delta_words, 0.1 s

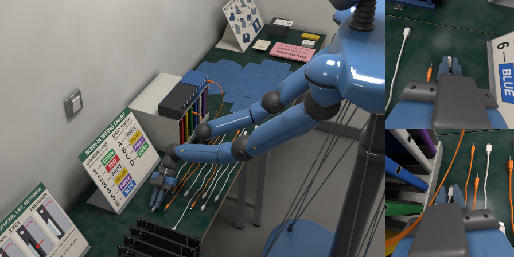R 56 1376 1717, 8 64 76, 99 5 -15, 20. L -160 1377 1263, -34 64 -69, -90 0 45, 12. Base. Camera 1395, 0 62 79, 100 1 0

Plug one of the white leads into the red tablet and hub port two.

R down 2 tipnear 1 close 20 L right 0 tipaway 0 close 12 B500500500
